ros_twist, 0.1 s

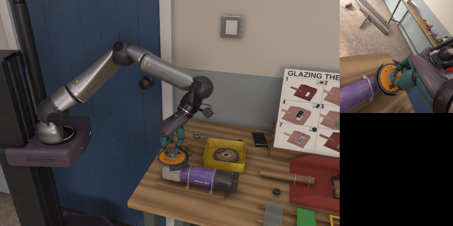R 519 -154 121, 1 -1 -100, -91 -42 0, 5, tips 15 32 124, 16 60 125, 7 45 63, -10 43 56, -22 42 50. Base. Camera 577 -1032 735, -6 88 -47, 100 6 -2

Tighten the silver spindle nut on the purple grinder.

twist: {linear: {x: 0.000, y: 0.000, z: 0.000}, angular: {x: 0.00, y: 0.01, z: -0.72}}
gripper: {position: 0.000}
thumb: {thumb_x: -0.005, thumb_y: -0.030, thumb_z: 0.006}
index: {index_x: -0.006, index_y: 0.034, index_z: 0.011}
middle: {middle_x: 0.000, middle_y: 0.000, middle_z: 0.000}
ring: {ring_x: 0.000, ring_y: 0.000, ring_z: 0.000}
little: {little_x: 0.000, little_y: 0.000, little_z: 0.000}
cmd_vel: {linear: {x: 0.000, y: 0.000}, angular: {z: 0.00}}
